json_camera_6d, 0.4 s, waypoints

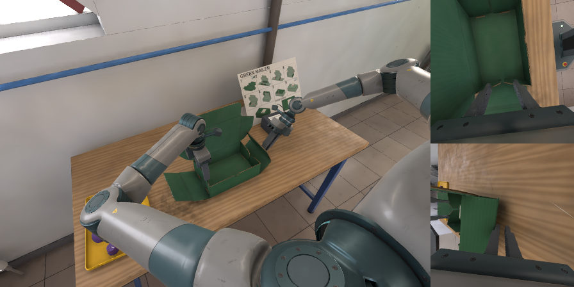R 228 35 980, -51 78 36, 72 16 68, 14. L -51 116 855, 10 68 73, 46 62 -64, 63. Base. Camera 762, -3 -72 -70
{"right": {"position": [0.228, 0.035, 0.980], "rotation": [-0.469, -0.606, 0.642, 0.719, 0.160, 0.677], "gripper": 0.014}, "left": {"position": [-0.051, 0.116, 0.855], "rotation": [0.882, -0.397, 0.255, 0.462, 0.618, -0.637], "gripper": 0.063}, "base": [0.000, 0.000, 0.000]}

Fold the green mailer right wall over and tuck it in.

{"right": {"position": [0.265, 0.003, 0.978], "rotation": [-0.468, -0.606, 0.643, 0.694, 0.198, 0.692], "gripper": 0.054}, "left": {"position": [-0.051, 0.128, 0.862], "rotation": [0.883, -0.392, 0.259, 0.461, 0.614, -0.641], "gripper": 0.066}, "base": [0.000, 0.000, 0.000]}
